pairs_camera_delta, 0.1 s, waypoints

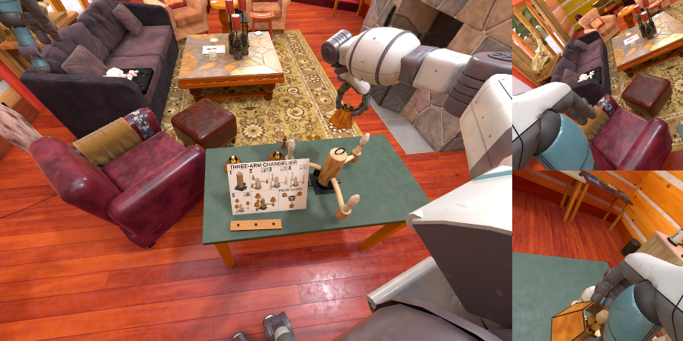R 391 -267 865, -1 59 81, 86 42 -29, 51, tips 21 22 153, 34 93 155, 9 93 155. L -411 -240 394, 0 59 81, 41 74 -54, 119, tips 22 14 152, 30 -130 154, 6 -130 154. Base. Camera 1511, 0 -59 -81

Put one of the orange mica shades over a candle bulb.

R: position x=+82 y=+30 z=-43 rotation rx=-1.0 ry=+9.7 rz=+13.5 grip=-14 thumb thumb_x=+1 thumb_y=+13 thumb_z=-2 index index_x=+0 index_y=-6 index_z=-1 middle middle_x=+0 middle_y=-6 middle_z=-1 | L: position x=+0 y=+0 z=-1 rotation rx=+0.7 ry=-0.6 rz=+0.4 | base forward=+0 left=+0 turn_left=+0.0
